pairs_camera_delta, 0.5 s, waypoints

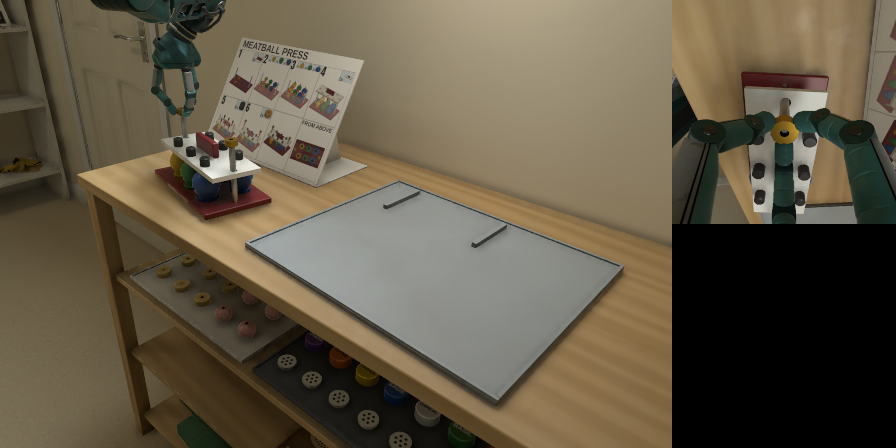R -346 -259 1136, -4 88 47, 98 -4 17, 20, tips 0 -18 152, 16 9 152, -15 9 152. Base. Camera 468, 3 -88 -47

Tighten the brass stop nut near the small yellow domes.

position x=+0 y=-1 z=+0 rotation rx=-2.1 ry=+46.2 rz=+24.0 grip=-14 thumb thumb_x=+0 thumb_y=+13 thumb_z=-6 index index_x=-16 index_y=-10 index_z=-9 middle middle_x=+16 middle_y=-9 middle_z=-9 | base forward=+0 left=+0 turn_left=+0.0
